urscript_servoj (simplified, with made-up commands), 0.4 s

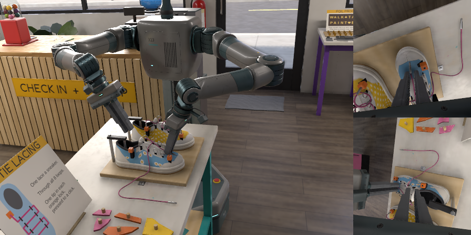R joints 93 9 -85 67 -71 74 -132, 691 116 1018, -6 47 -88, 13 -87 -47, 12. L joints 84 51 -86 97 -81 74 -48, 632 244 914, 2 -34 -94, 100 -3 3, 12. Torso joints 678. Base. Camera 1606 740 1574, -82 -38 -43, -40 92 -6
right: servoj([1.6178, 0.1557, -1.4900, 1.1716, -1.2474, 1.2891, -2.2980])
right: rq_move(232)
left: servoj([1.4675, 0.8881, -1.5041, 1.6945, -1.4062, 1.2992, -0.8394])
left: rq_move(232)
set_torso([0.678])
set_base([0.000, 0.000, 0.0000])

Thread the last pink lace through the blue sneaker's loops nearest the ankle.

right: servoj([1.6150, 0.1465, -1.4908, 1.1546, -1.2440, 1.2922, -2.2955])
left: servoj([1.4657, 0.8963, -1.5033, 1.7030, -1.4051, 1.2983, -0.8395])
left: rq_move(255)
set_base([0.000, 0.000, -0.0004])
